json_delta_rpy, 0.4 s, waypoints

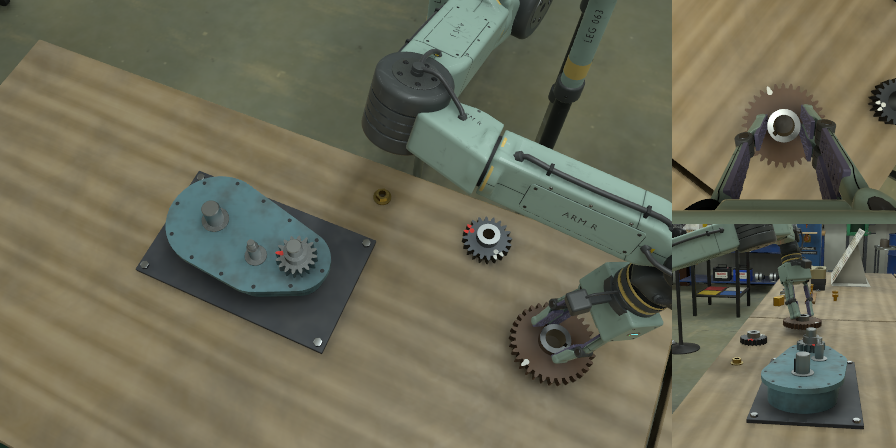R 678 223 62, 22 -34 -91, -83 -56 0, 41. Camera 1023 90 939, -40 -22 -89, -39 92 -6

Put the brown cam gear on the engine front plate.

{"arm": {"position": {"x": -0.2, "y": -74.0, "z": 43.2}, "rotation": {"roll": -0.1, "pitch": -0.2, "yaw": -30.2}, "grip": 0.26}}
